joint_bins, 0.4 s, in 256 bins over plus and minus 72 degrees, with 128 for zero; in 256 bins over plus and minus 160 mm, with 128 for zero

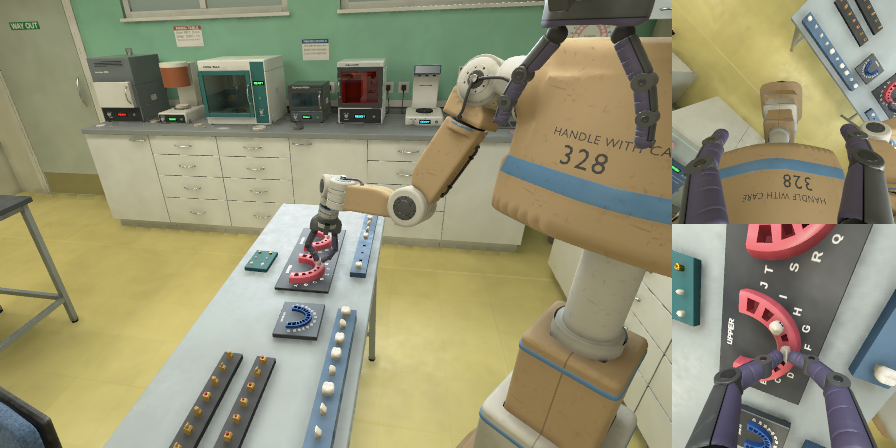R joints 17 14 76 76 39 -82 102, 170 -668 55, 17 -13 -98, -77 60 -21, 4, tips 0 -9 145, 0 12 147. L joints 164 -18 -125 75 -21 81 -54, 281 -42 576, 0 0 -100, 0 -100 0, 126, tips 0 75 146, 0 -74 147. Torso joints 697. Base. Camera 749 117 679, -56 -68 -46, -76 65 -3

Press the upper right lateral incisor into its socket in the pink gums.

119 134 124 134 123 109 116 30 128 123 129 128 131 129 128 128 128 128 128 128 128 255 128 128 128 128 128 128 128 128 128 128
